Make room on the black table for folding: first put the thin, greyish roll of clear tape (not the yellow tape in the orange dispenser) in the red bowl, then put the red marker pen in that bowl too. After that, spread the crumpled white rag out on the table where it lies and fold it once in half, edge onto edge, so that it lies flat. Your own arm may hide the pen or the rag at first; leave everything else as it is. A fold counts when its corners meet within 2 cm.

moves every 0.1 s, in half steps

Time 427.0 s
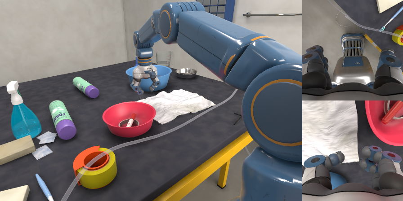C525 R491579448500600500407500462031t500472607i515527609m485526609e518507378 L440541275500600500512500599114t500572616i515429617m485429617e498457233

R495572497
R493578495502500498500
R495568497
R498550498
R500538500
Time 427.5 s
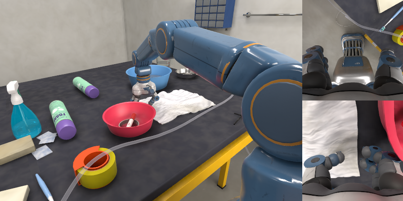C525 R490597447502600501407502462031t500472607i515527609m485526609e516516379 L440541275500600500512500599114t500572616i515429617m485429617e498457233

R500530500
R500518500
hold
Rt500499501m500500501
hold
Rt500502501i500497500m500498500
Rt500504501i500495500m500495500
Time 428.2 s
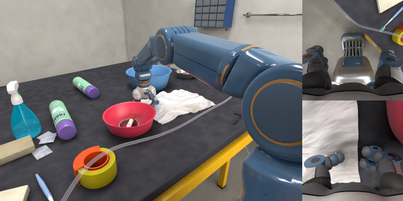C525 R490601447502600501407502462031t500472607i515527609m485526610e516519379 L440541275500600500512500599114t500572616i515429617m485429617e498457233

Rm500495500
Rt500505500i500495500m500495500
Rt500505500i500495500m500495500
Rt500505500i500495500m500495500
Rt500505500i500495500m500495500
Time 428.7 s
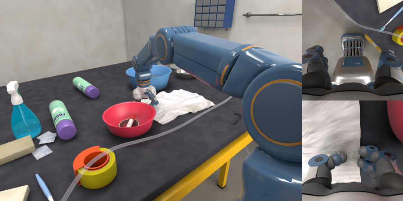C525 R490601447502600501407503462020t500478608i515521610m485521610e516519379 L440541275500600500512500599114t500572616i515429617m485429617e498457233

R500500498t500505500i500495500m500495500
Rt500505500i500495500m500494500
Rt500505500i500495500m500494500
R500502500t500505500i500494502m500493502
Rt500505500i500493502m500493501
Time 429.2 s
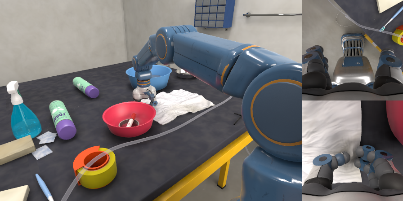C525 R490601447502600501407502462007t500484608i515514610m485513611e516519379 L440541275500600500512500599114t500572616i515429617m485429617e498457233

Rt500505500i500493501m500493501
R502504500500500498500t500505500i500494500m500495500
Rt500505500i500495499m500496499
R504502499t500506500m500496498
Rt500506499i500496498m500496498
